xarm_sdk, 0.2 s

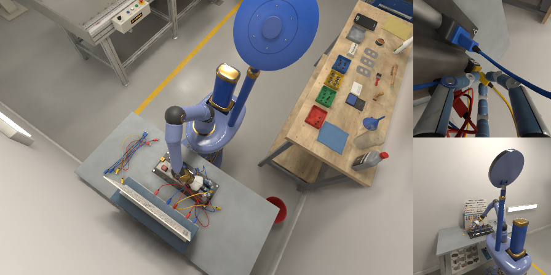R 415 270 114, -12 79 -60, -7 59 80, 15, tips 0 -14 146, 12 9 147, -14 10 147. Base. Camera 592 259 1315, -35 -15 -92, -54 84 7
arm.set_servo_cartesian([415.3, 270.3, 114.3, 126.6, -0.8, -172.0])
arm.set_gripper_position(87)
arm.move_thumb(0.0, -13.7, 146.4)
arm.move_index(12.2, 9.3, 147.4)
arm.move_middle(-13.6, 9.8, 147.2)
base.move(0.0, 0.0, 0.0)

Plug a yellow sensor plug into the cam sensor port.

arm.set_servo_cartesian([413.9, 270.5, 112.0, 127.3, -1.1, -172.0])
arm.set_gripper_position(85)
arm.move_thumb(0.0, -18.7, 146.4)
arm.move_index(16.2, 9.3, 146.4)
arm.move_middle(-16.6, 8.8, 146.2)
